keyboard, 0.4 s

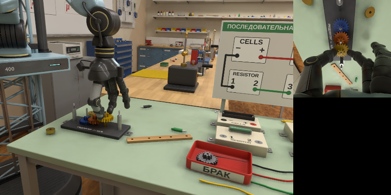R -128 258 680, -1 100 0, 40 0 92, 29, tips 0 -27 176, 30 94 176, 0 25 178, -30 95 176. Camera 1148, 1 29 96, 100 -3 0

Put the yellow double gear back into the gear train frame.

> f2 x15 thumb 0 -2 1 index 0 7 -4 middle 0 3 1 ring 0 8 -4
